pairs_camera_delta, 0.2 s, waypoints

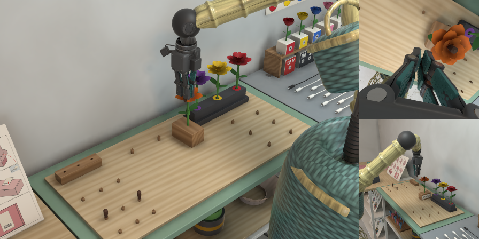R 18 -89 1675, -1 83 56, 67 -41 62, 6. Base. Camera 1126, 0 -82 -57

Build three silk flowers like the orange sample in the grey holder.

position x=+50 y=-62 z=+55 rotation rx=+0.3 ry=-1.3 rz=-1.3 grip=-6 | base forward=-1 left=+0 turn_left=+0.0
